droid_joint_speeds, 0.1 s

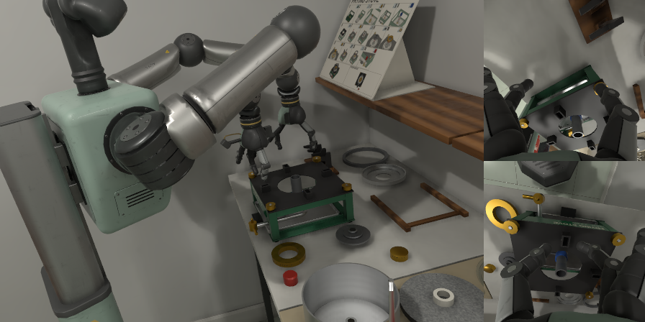R joints 115 9 -109 109 -68 18 111, 439 13 971, 0 0 -100, 19 98 0, 38, tips 0 -29 144, 23 102 129, 0 27 146, -23 100 131. L joints 110 5 -130 61 -66 35 -94, 666 113 954, 0 1 -100, 51 -86 -1, 98, tips 0 59 145, 23 -103 129, 0 -57 146, -23 -102 129. Torso joints 717. Base. Camera -124 -856 1448, 47 80 -38, 81 -56 -17

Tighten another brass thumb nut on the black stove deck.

[0.07, 0.44, 0.01, 0.51, -0.04, -0.09, 0.05, 0.69, 0.000, 0.000, 0.000, 0.000, 0.000, 0.000, 0.000, 0.000, 0.000, 0.000, 0.000, 0.000, -0.09, -0.86, -0.58, -0.89, 0.20, 0.78, -1.03, 0.33, 0.000, -0.025, -0.001, 0.000, 0.000, 0.000, 0.000, 0.033, -0.002, 0.000, 0.000, 0.000, 0.003, 0.000, 0.000, 0.00]
